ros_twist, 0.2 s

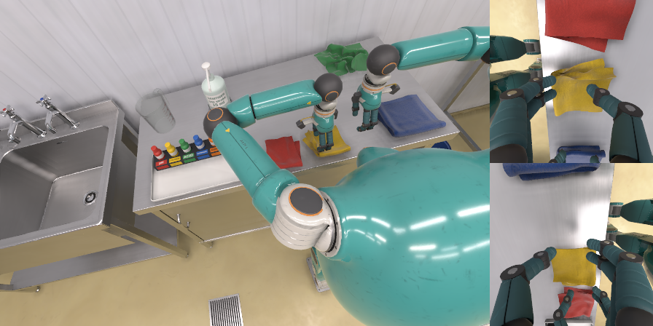R 357 -73 998, 3 0 -100, -100 1 -3, 45, tips 0 -32 146, 12 31 146, -12 31 147. L 337 67 968, 0 0 -100, 100 0 0, 46, tips 0 32 145, 12 -31 146, -12 -31 146. Base. Camera -114 290 1665, 53 6 -85, -18 -97 -18

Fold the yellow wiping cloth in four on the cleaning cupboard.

right_twist: {linear: {x: 0.000, y: 0.000, z: 0.000}, angular: {x: 0.00, y: 0.00, z: 0.00}}
right_gripper: {position: 0.045}
right_thumb: {thumb_x: 0.000, thumb_y: 0.000, thumb_z: 0.000}
right_index: {index_x: 0.000, index_y: 0.000, index_z: 0.000}
right_middle: {middle_x: 0.000, middle_y: 0.000, middle_z: 0.000}
left_twist: {linear: {x: -0.006, y: -0.006, z: -0.082}, angular: {x: -0.01, y: 0.02, z: -0.01}}
left_gripper: {position: 0.046}
left_thumb: {thumb_x: 0.000, thumb_y: 0.000, thumb_z: 0.000}
left_index: {index_x: 0.000, index_y: 0.000, index_z: 0.000}
left_middle: {middle_x: 0.000, middle_y: 0.000, middle_z: 0.000}
cmd_vel: {linear: {x: 0.000, y: 0.000}, angular: {z: 0.00}}
